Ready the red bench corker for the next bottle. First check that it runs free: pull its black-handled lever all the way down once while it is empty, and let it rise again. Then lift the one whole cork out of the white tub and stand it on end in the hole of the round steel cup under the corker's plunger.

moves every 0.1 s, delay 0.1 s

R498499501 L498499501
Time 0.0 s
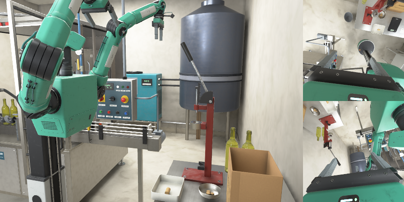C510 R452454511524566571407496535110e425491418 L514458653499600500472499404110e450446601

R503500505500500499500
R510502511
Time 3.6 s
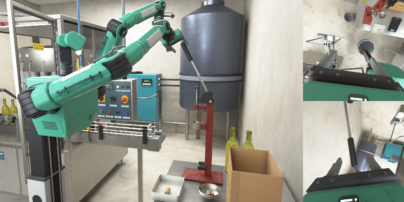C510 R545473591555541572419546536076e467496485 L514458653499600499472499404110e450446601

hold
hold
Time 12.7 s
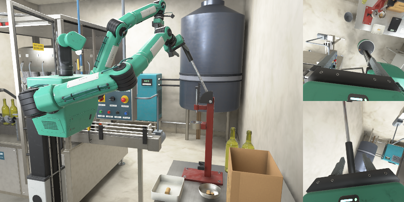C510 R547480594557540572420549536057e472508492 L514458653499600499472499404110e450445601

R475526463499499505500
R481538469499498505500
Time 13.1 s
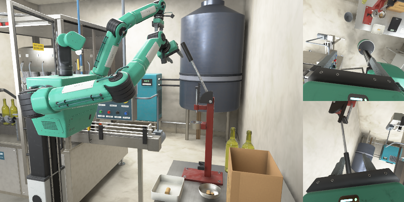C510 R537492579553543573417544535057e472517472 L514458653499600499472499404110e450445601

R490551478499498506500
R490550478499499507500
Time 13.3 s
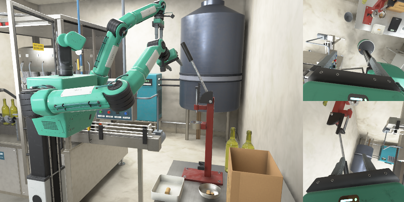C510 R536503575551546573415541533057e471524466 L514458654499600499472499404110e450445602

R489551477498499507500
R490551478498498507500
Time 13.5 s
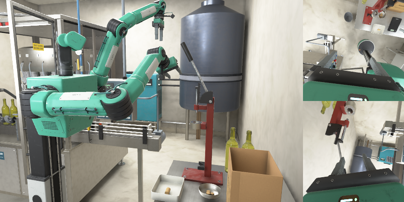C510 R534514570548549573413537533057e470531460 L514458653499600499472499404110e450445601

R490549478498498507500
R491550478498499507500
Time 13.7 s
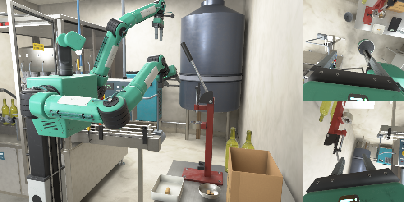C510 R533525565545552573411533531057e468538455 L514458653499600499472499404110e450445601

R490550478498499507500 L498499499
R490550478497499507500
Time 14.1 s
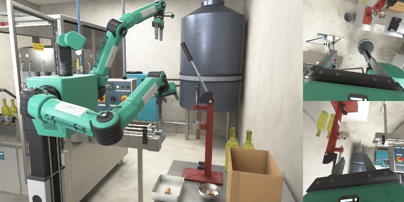C510 R529546556538559571407525529057e463550446 L514458653499600499472499404110e450445601

R490550478497500507500
R491549478497500507500
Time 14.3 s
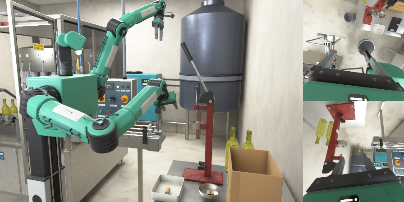C510 R528557551535562570406521528057e460556442 L514458653499600499472499404110e450445601

R491549478497500507500
R491550478497500506500
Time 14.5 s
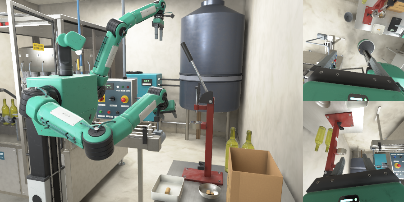C510 R526568547531566569405516528057e457560439 L514458653499600499472499404110e450445601

R491551478497500506500
R491551479497499506500
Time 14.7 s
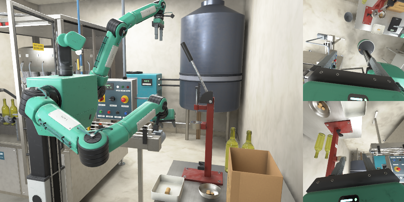C510 R525579542528568567405513527057e453565436 L514458653499600499472499404110e450445601

R491551480496500506500
R492552482496500505500
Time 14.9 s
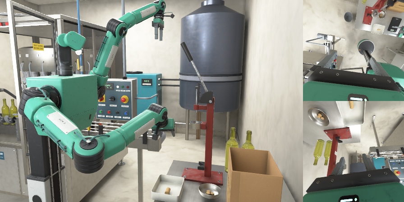C510 R523590538525571566404509526057e450570434 L514458653499600499472499404110e450445601

R493552483497500505500
R493551485497500504500
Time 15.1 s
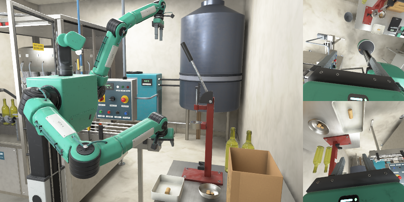C510 R522601534522574564404506526057e446574432 L514458653499600499472499404110e450445601

R493553487497500504500
R494553489497501504500
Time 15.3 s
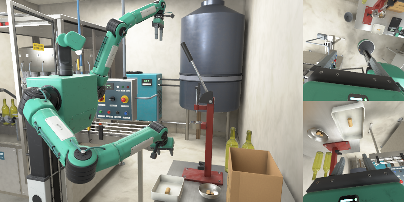C510 R521612531520576562404504526057e444578432 L514458653499600499472499404110e450445601

R495554491497501503500
R496552494497500502500
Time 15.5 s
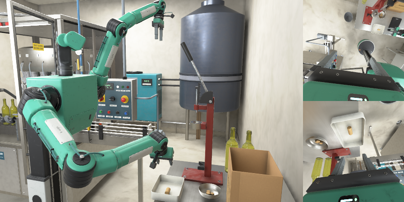C510 R520624529518577561404501527057e441582432 L514458653499600500472499404110e450445601

R497551497
R499547500
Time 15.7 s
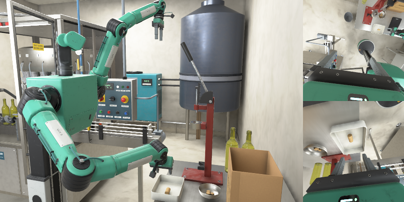C510 R519635528517579559404500527057e440586434 L514458653499600500472499404110e450445601

R499539501
R499526502
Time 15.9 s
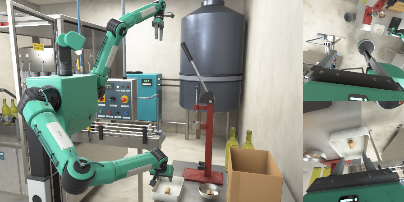C510 R519646528517579559404500527057e439590436 L514458653499600500472499404110e450445601

R499513501
R499505501
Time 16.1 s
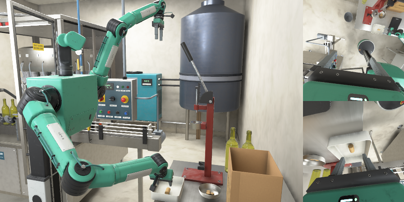C510 R520650528517579559404500527057e438592438 L514458653499600500472499404110e450445601

hold
hold
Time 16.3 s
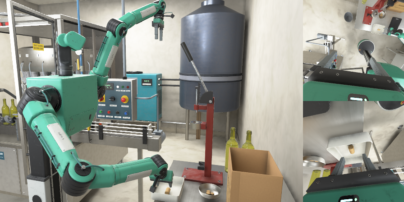C510 R520651528517579559404500527057e438593438 L514458653499600500472499404110e450445601

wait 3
R500499500
hold
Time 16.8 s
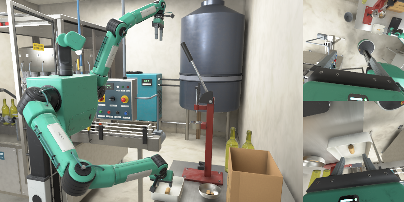C510 R520651528517579559404500527057e438593439 L514458653499600500472499404110e450445601

hold
hold
R501505503
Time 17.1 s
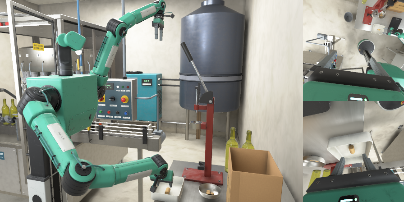C510 R520651528517579559404500527057e438593439 L514458653499600500472499404110e450445601

R503513506500500501494
R505521509500501501500
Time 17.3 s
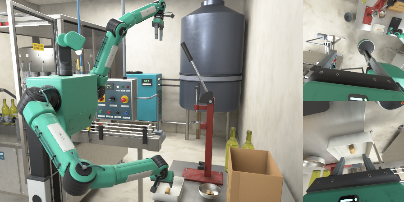C510 R521653529517579559404500527057e438593439 L514458653499600500472499404110e450445601

R506524510500501500492
R505523511
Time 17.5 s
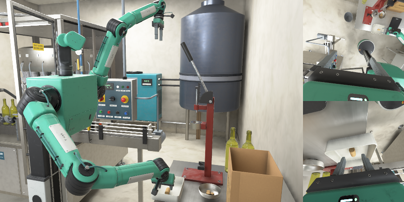C510 R522658531516579559404499527046e439595443 L514458653499600500472499404110e450445601

R503520509
R501515506
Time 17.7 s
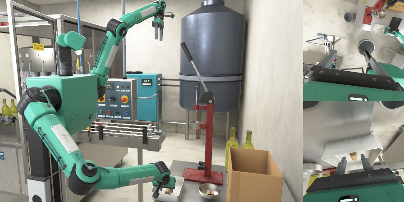C510 R523663534516579559404499527046e440597447 L514458653499600499472499404110e450445601

R500509504
R500506502
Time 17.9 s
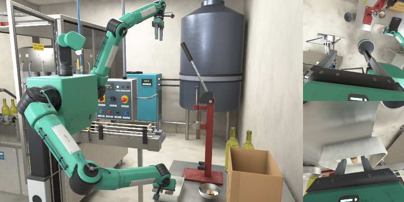C510 R524666535516579559404499527046e441599449 L514458653499600499472499404110e450445601

R500503501500500500497
R499501501500500500497
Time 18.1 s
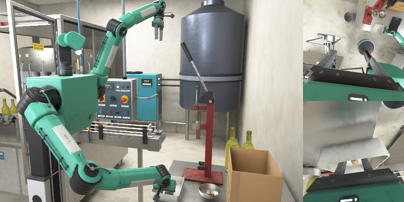C510 R524667535517579559404499528046e441599450 L514458653499600499472499404110e450445601

hold
hold
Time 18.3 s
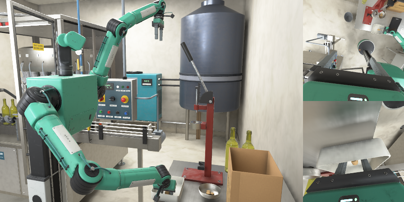C510 R524667536516579559404499528043e441600451 L514458653499600499472499404110e450445601

R499498499500500500475
hold
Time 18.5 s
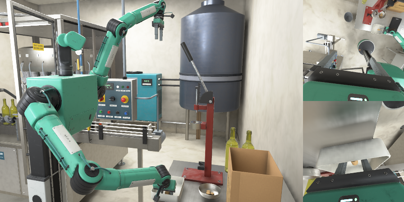C510 R524667536516579559404499527034e441600451 L514458653499600499472499404110e450445601

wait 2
R499498500500500500494
R498493500
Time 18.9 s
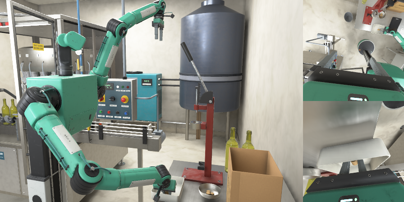C510 R524667535516579559404499528023e441600451 L514458653499600499472499404110e450445601

R498485500
R499475500
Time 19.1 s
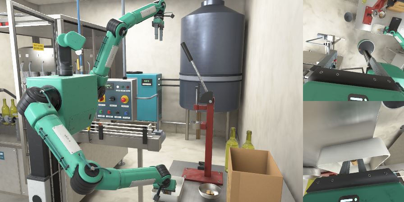C510 R524666536516579559404499528023e441599450 L514458653499600499472499404110e450445601

R500469500
R499472500
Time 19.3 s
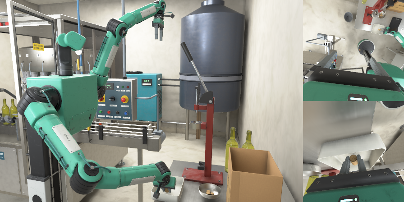C510 R524662536516579559404499528023e442597449 L514458653499600499472499404110e450445601

R498477500
R499486500
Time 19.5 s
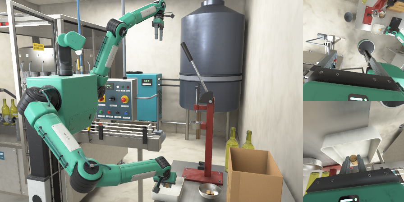C510 R524656536516579559404499528023e442595446 L514458653499600499472499404110e450445601

hold
hold
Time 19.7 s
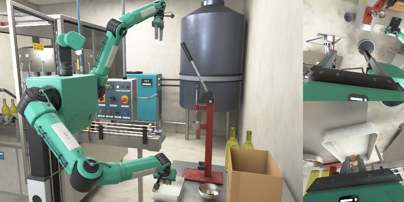C510 R524652536516579559404499527023e443594445 L514458653499600499472499404110e450445601

hold
hold
hold
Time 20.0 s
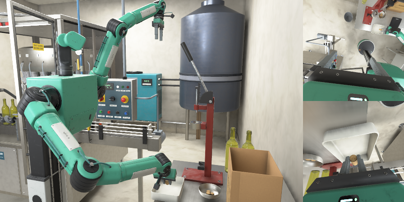C510 R524652536516579559404499527023e443594446 L514458653499600499472499404110e450445601

hold
R498500499
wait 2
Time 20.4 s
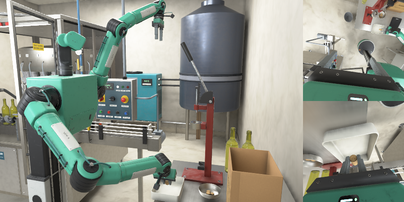C510 R524653535516579559404499527023e443594445 L514458653499600499472499404110e450445601

hold
R501487505500496495500
R503475511499492490500
